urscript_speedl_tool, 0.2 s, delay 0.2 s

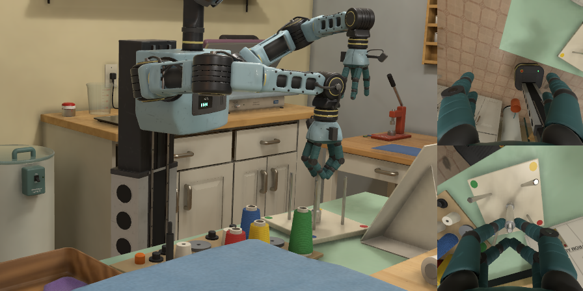R 271 372 1624, 0 100 -1, 94 0 33, 9, tips 18 -13 130, 19 13 131, -19 5 128, -19 -6 128. L 418 209 2009, 0 100 0, -49 0 -87, 112, tips 19 66 131, 19 -66 131, -19 -66 131, -19 66 131. Base. Camera 524, 1 19 98, 100 -3 0

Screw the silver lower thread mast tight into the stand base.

speedl(in_tool([0.010, -0.037, 0.000, 0.00, 0.00, 2.20]), a=5) # right
rq_move(255) # right
set_thumb([0.000, 0.000, 0.000]) # right
set_index([0.000, 0.000, 0.000]) # right
set_middle([0.000, 0.000, 0.000]) # right
set_ring([0.000, 0.000, 0.000]) # right
speedl(in_tool([0.000, 0.000, 0.000, 0.00, 0.00, 0.00]), a=5) # left
rq_move(0) # left
set_thumb([0.000, 0.000, 0.000]) # left
set_index([0.000, 0.000, 0.000]) # left
set_middle([0.000, 0.000, 0.000]) # left
set_ring([0.000, 0.000, 0.000]) # left
set_base([0.000, 0.000, 0.00])
